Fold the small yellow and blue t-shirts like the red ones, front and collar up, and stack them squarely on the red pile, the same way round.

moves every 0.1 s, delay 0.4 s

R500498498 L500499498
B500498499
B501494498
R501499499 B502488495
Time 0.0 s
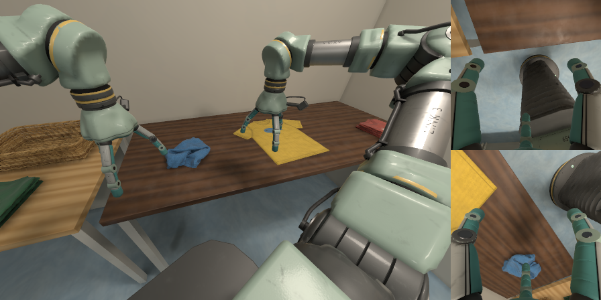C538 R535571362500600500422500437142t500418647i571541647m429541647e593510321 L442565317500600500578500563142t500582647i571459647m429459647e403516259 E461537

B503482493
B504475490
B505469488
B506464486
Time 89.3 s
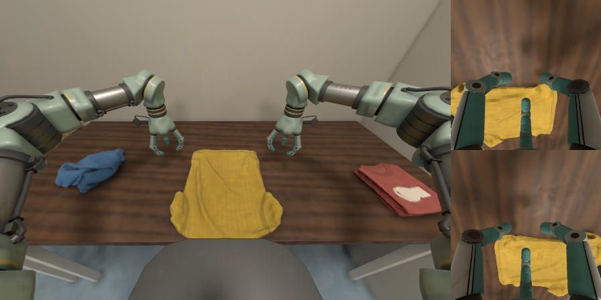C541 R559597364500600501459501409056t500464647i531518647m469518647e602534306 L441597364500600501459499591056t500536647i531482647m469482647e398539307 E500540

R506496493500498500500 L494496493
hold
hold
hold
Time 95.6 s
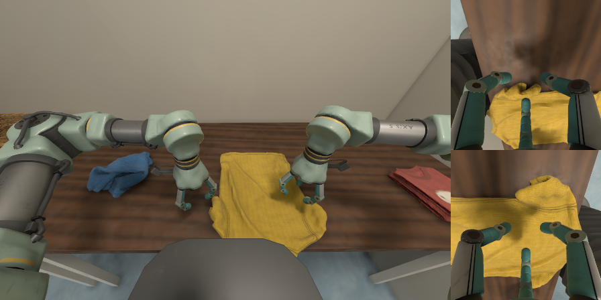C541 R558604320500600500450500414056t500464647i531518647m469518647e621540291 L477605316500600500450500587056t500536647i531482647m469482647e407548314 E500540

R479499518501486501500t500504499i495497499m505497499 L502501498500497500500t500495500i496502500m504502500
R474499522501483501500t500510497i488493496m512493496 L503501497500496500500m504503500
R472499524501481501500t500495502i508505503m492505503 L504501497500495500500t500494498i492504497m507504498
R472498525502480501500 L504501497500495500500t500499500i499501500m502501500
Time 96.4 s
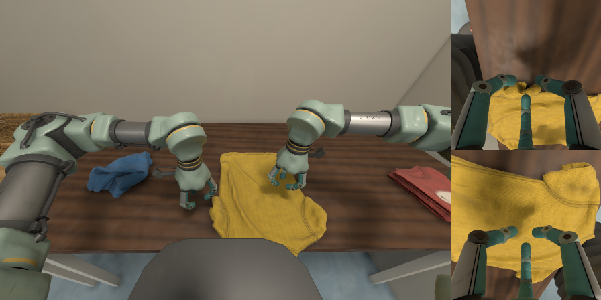C541 R547605330499600501473501404033t500473645i520512644m480512644e613539299 L478606315500600500444500583034t500525646i521488645m478487646e408549315 E500540

R474499523501480501500 L503502497501495500500
R474499522502480501500 L503502498500495500500
R475499521502480501500 L504501498500495500500
R476499521502479501500 L504501498500495500500
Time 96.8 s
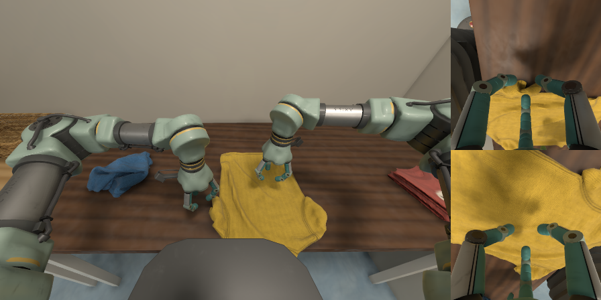C541 R537605340497600502500502400045t500469646i526516646m474515646e601538307 L480607314500600500439500579037t500527647i523487647m477487646e410551316 E500540

R477499521501479501500 L504502497500495500500
R478498520501480501500 L503502497500495500500
R479498519501480501500 L503502498500495500500
R479498519502480501500 L503502498500495499500
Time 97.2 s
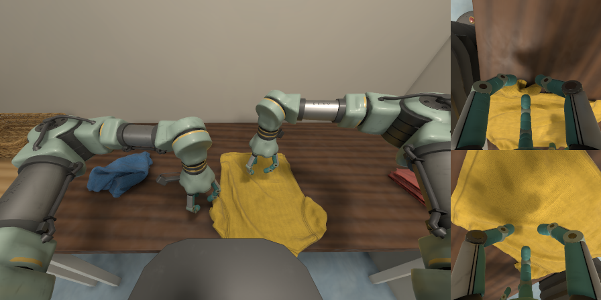C541 R528605348496600503524504403045t500469646i526516646m474515646e592537312 L481608314500600500434500575037t500527647i523487647m477487646e412552316 E500540

R480499518502480501500 L503502498500495499500
R481499516502480501500 L503502498500495500500
R482499515501480501500 L503502498500495500500
R483499514501480501500 L503502498500495500500
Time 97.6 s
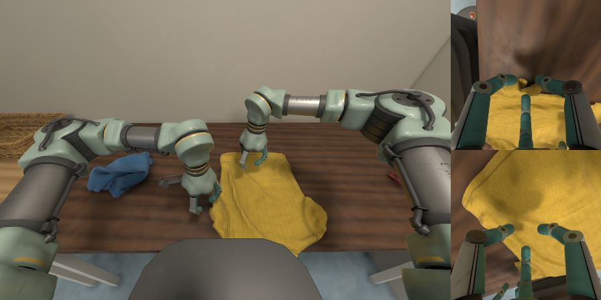C541 R521604355494600502547505412045t500469646i526516646m474515646e583537316 L482609313500600500430500571037t500527647i523487647m477487646e413553317 E500540

R484499513501480501500 L503502498500495500500
R485499512502480501500 L503502498501495500500
R486499511501480501500 L503502498501495500500
R487499510501480501500 L503502498500495500500
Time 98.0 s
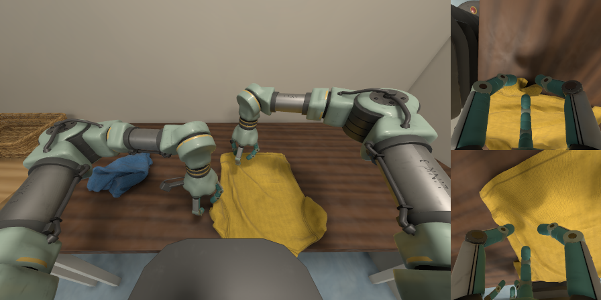C541 R515605360493600502564506424045t500469646i526516646m474515646e578538318 L483610313500600500426500567037t500527647i523487647m477487646e414554317 E500540

R489499509501480501500 L502502498500495500500
R490499507502480501500 L502502498500495500500
R490500507502479501500 L502503498500495500500
R483504511502480502500 L504507497500495500500
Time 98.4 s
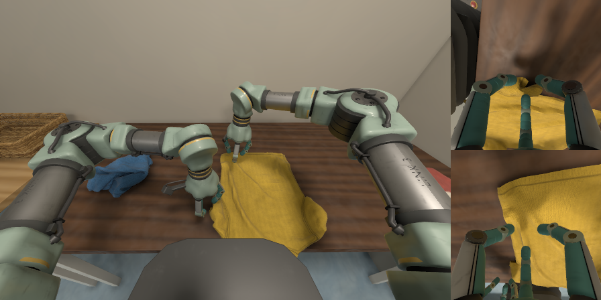C541 R509605365491600501582508444045t500469646i526516646m474515646e569539320 L485611313500600500422500562037t500527647i523487647m477487646e415556318 E500540

R477510516502480502500 L506513497500495500500
R473520517502480502500 L506517497500495500500
R475529515503481502500 L506518497500495500500
R482533510503483502500 L504517497500496500500
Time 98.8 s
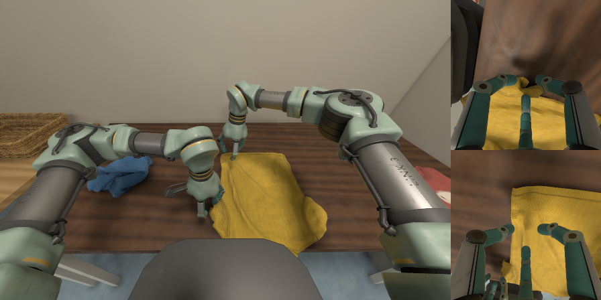C541 R505605368490599500593510466045t500469646i526516646m474515646e563540321 L485613312500600500418500557037t500527647i523487647m477487646e416558318 E500540

R489532506503485502500 L503515497500497500500
R495525502502489501500 L502511498500498500500
R498517500501492501500 L502508498500498500500
R499509499 L501504499
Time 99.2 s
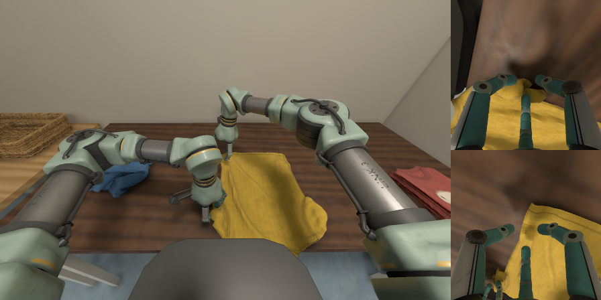C541 R497613374488599500598512486045t500469646i526516646m474515646e554545322 L487618312500600500415500553037t500527647i523487647m477487646e418562318 E500540

hold
Ri501500501 Lm497498502
hold
L499502499500500501500m496498503
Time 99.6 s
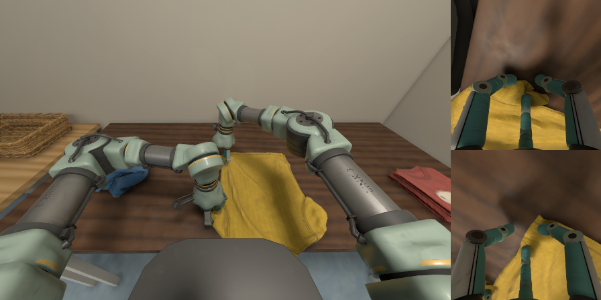C541 R495621375486599500599514499045t500469646i526516646m474515646e549553323 L488622312501600500414501550036t500527647i523487647m479488645e418565318 E500540

R501501499500500500500i501499501m499501501 Lm496497503
Ri502499501
Rt500504500i497497500m504498500 Lt500495500i495502500m501501502
Lm502501501
Rt500504500i496498500m504498500 Lt500495500i495503500m502502501
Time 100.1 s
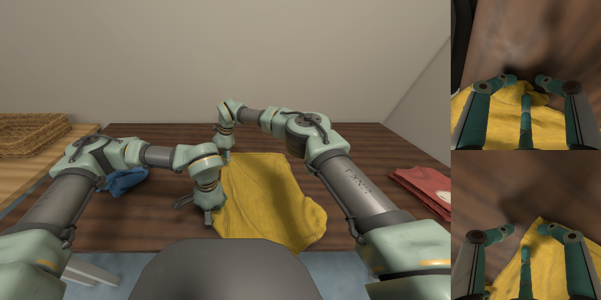C541 R495621376486599500599514500045t500469646i526516646m473515646e549553323 L488622312501600501414500550036t500527647i523487647m479488645e418565318 E500540

R501501498t500504500m504498500 Lt500495500i495503500m503502501
Rt500504501i497499501m504499501 L499503498t500495500i495503500
Rt500504501i497499501m504499501 Lt500495500i495503500m502501501
Rt500505500i497499500m504498500 Lt500495500i495503500m502501501
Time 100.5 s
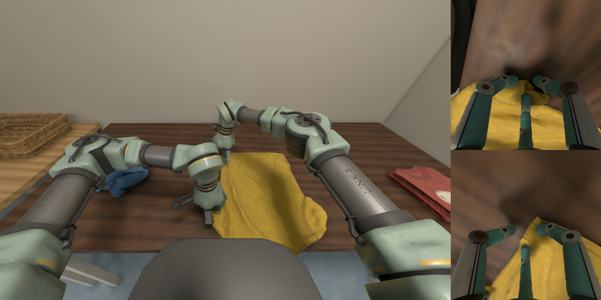C541 R495622376486599500599514500038t500473646i523513646m476513646e549553323 L488622312501600501414500550028t500522647i519489647m481488646e418565318 E500540

Rt500506499i496498500m505498500 Lt500495500i495503500m498499501
Rt500506499i496498500m505498500 Lt500495500i495503500
Rt500505500m504498500 Lt500495500i495503500
Rt500504500i496498500m504498500 Lt500495500i494503499
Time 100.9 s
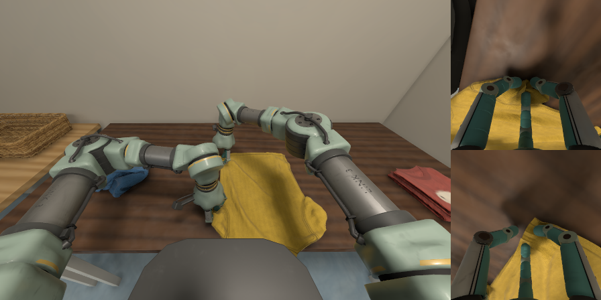C541 R495621376486599500599514500030t500478647i520511646m480511647e549553323 L488622312501600501414500550019t500517647i514492647m483490645e418565318 E500540

Rt500504500m504498500 Lt500494500i494504499m497498502
Rt500505500i497498500m504498500 Lt500494500i494504499
Ri497498500m504498500 Lt500493499i498502499
Rt500505500i497499501m504498500 Lt500486492i483511489m512507495
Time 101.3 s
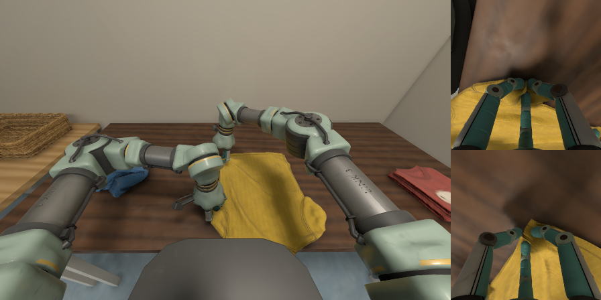C541 R495622376486599500599514500018t500485646i516509646m485508646e549553323 L488622312501600501413500550010t500510647i508495648m483490645e418565318 E500540

Rt500505500i497499501m505498500 Lt500474482i469519473m527516483
Rt500505500i496498500m505498500 Lt500467474i460525459m535520472
Rt500506500i495497500m505497500 Lm528516477
Rt500507499i495497500m504498499 Lm527515477
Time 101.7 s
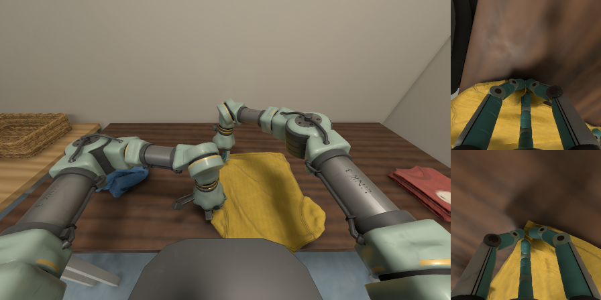C541 R495622376486599500599514500009t500490647i512507646m488506647e549553323 L488622312501600501413500550008t500507648i507494648m484490645e418565318 E500540

Rt500507499i494497500m502499499
Rt500509495i491495495m511494494
Rt500522486i476486482m526485482
Rt500532476i465479467m538479466
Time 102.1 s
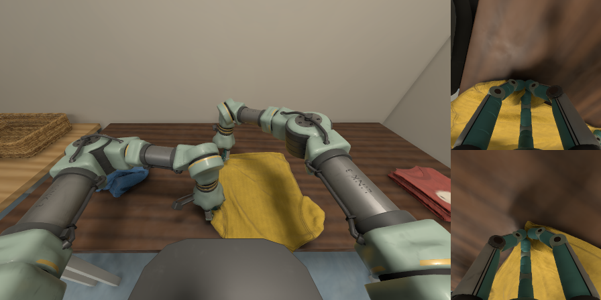C540 R495621376486599500599514500004t500493649i510506648m490505648e549553323 L488622312500600500413500550001t500506647i506494648m491495642e418565319 E500540

Rt500534473i463478462m540478461
Ri464478463m538482463
Rt500531475i468479466
R502500499
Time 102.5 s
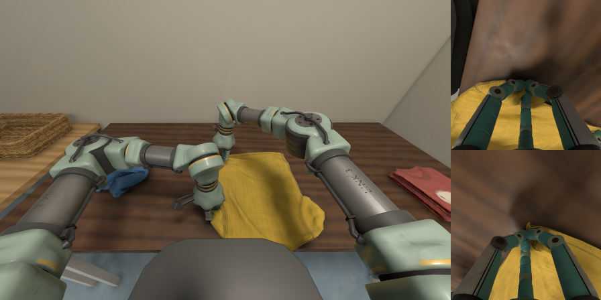C540 R495622376486599500599514500000t500497647i507505647m493501646e549553323 L488622312500600500413500550001t500506647i506494648m491495642e419565319 E500540

R503500499
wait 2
R503500499
hold
R503500499
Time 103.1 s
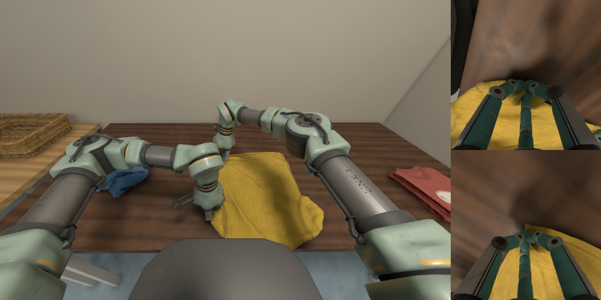C541 R495622376486599500599514500000t500497647i502506645m492502646e549553323 L488622312500600500413500550001t500506647i506494648m491495642e419565319 E500540

R503500499
hold
R503501499
hold
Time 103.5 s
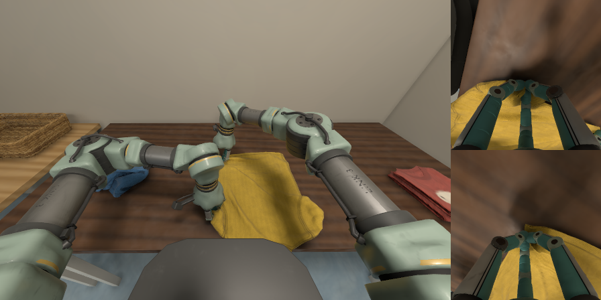C541 R496622376486599500599514500000t500497647i502506645m492502646e550553323 L488622312500600500413500550001t500506647i506494648m491495642e419565319 E500540

R503501499
hold
R503501499
R503501499
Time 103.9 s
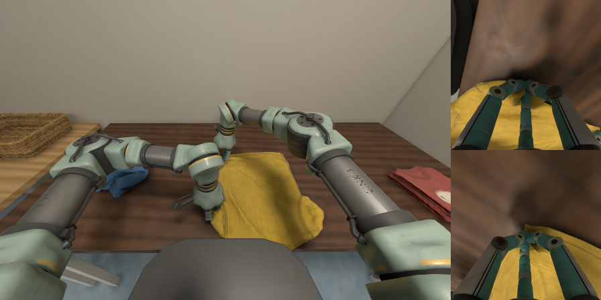C541 R496622376486599500599514500000t500497647i502506645m492501646e550553323 L488622312500600500413500550001t500506647i506494648m491495642e419565319 E500540

R504501499
hold
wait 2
R502498499 L500498499
R503495499500500501500 L500494498500500499500
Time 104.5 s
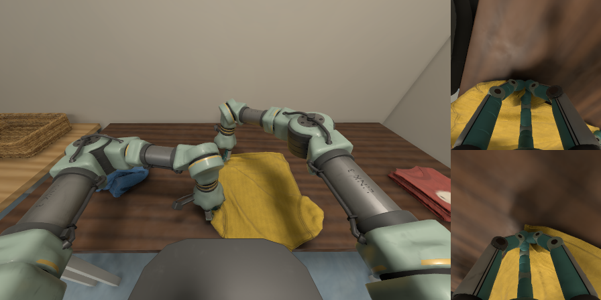C540 R497622376486599500599514500000t500497647i502506644m492501646e551553323 L488622312500600500413500550001t500506647i506494648m491495642e419565319 E500540

R504491499500500503500 L500487497500500498500
R504487499501500504500 L500481496
R505484498501500504500 L500477495500500498500
R505484498500500504500i470477467 L500475494500500498500
R507485498500501504500 L501474494500500497500
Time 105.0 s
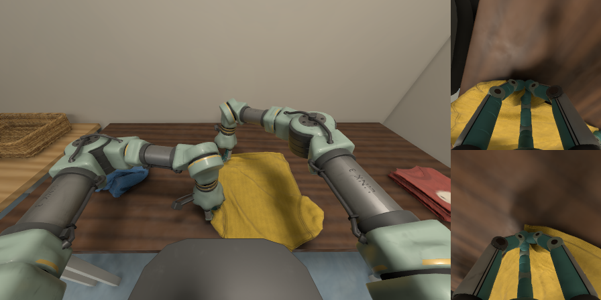C541 R497621375485599499599515500000t500497647i502506644m492501647e552552322 L488621311501600500413501550001t500506647i506494648m491495642e418565318 E500540

R507486499500500504500 L502474495
R509487499500500504500 L505475495500500497500
R509488499500500504500 L508476495
R510489499500500504500 L511477495500500498500
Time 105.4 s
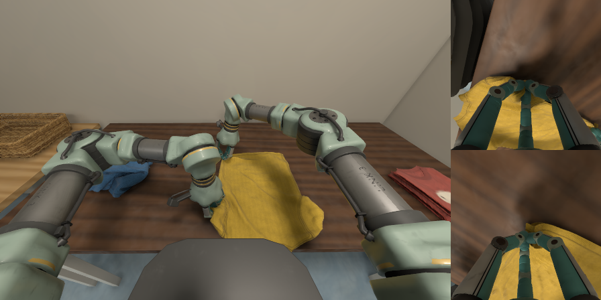C541 R498617375481598500598519500000t500497647i502506644m492501647e556550322 L487614310503600500413503550001t500506647i506494648m491495642e417562318 E500540

R510490498500500504500 L513478495500500498500
R509492498500500504500 L513481496500500498500
R508493498500500503500 L512484496500500498500
R506494499500500502500t500529475 L509488497
